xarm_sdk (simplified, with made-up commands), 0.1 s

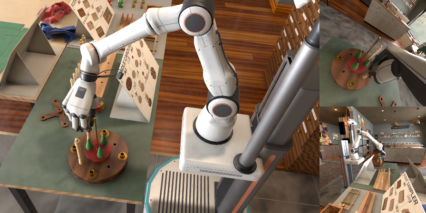R 567 79 140, -3 -1 -100, 25 97 -2, 1, tips 23 58 176, 30 82 176, 5 80 172, -14 57 93, -31 56 85. Base. Camera 286 770 1059, 1 -68 -74, -99 -10 9
arm.set_servo_cartesian([567.2, 78.6, 140.3, -178.9, -1.5, 165.2])
arm.set_gripper_position(9)
arm.move_thumb(22.9, 57.8, 175.6)
arm.move_index(30.3, 81.6, 175.7)
arm.move_middle(5.4, 79.6, 172.2)
arm.move_ring(-13.5, 56.6, 93.3)
arm.move_little(-30.5, 55.6, 84.8)
base.move(0.0, 0.0, 0.0)

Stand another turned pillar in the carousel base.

arm.set_servo_cartesian([567.1, 78.4, 136.9, -178.9, -1.5, 165.2])
arm.set_gripper_position(0)
arm.move_thumb(22.0, 62.7, 173.6)
arm.move_index(30.3, 79.3, 174.5)
arm.move_middle(5.4, 77.4, 170.9)
arm.move_ring(-13.6, 56.6, 93.3)
arm.move_little(-30.1, 54.9, 84.0)
base.move(0.2, 0.0, 0.0)
